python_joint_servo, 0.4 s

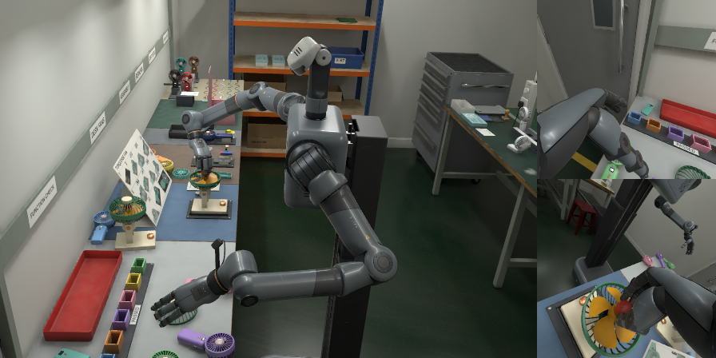R joints 58 76 -98 49 -37 90 31, 463 -486 188, 0 0 -100, -48 88 0, 20, tips 17 28 123, 25 65 124, 6 64 124, -13 40 62. L joints -42 30 31 122 -119 43 -145, 395 404 233, 45 -46 -76, -71 -70 1, 96, tips 17 13 122, 29 -106 123, 6 -107 125, -18 -107 121. Torso joints 780. Base. Camera 142 1462 1128, 2 -90 -44, -100 -5 4
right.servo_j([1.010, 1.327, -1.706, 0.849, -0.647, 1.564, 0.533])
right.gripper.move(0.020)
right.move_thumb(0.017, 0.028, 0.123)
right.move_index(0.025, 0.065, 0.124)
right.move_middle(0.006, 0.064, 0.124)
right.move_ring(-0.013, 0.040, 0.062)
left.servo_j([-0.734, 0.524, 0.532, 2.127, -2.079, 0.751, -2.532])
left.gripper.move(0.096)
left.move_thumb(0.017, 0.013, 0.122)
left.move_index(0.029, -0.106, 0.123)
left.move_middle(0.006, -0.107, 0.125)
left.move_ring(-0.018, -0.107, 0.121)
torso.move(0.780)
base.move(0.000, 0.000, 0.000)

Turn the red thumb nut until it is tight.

right.servo_j([0.862, 1.614, -1.656, 1.260, -0.299, 1.018, 1.074])
right.gripper.move(0.005)
right.move_thumb(0.018, 0.042, 0.119)
right.move_index(0.025, 0.059, 0.122)
right.move_middle(0.006, 0.058, 0.122)
right.move_ring(-0.013, 0.041, 0.058)
left.servo_j([-0.733, 0.526, 0.534, 2.129, -2.079, 0.754, -2.530])
torso.move(0.779)
